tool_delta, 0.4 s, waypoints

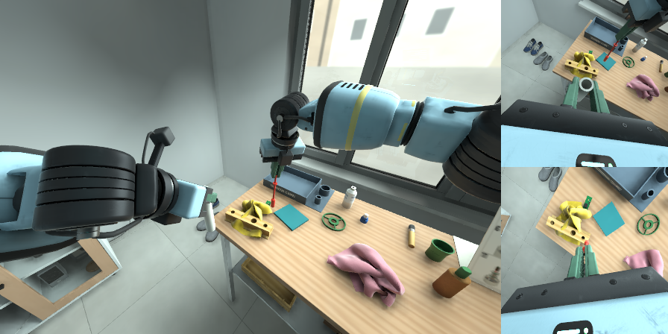R 79 291 443, -5 97 24, 98 1 18, 5. L -97 240 279, 29 65 70, 93 0 -38, 21. Base. Camera 567, 0 52 86, 100 0 0

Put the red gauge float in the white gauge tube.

R508522453501500498496 L500500500500500500479 B500500500
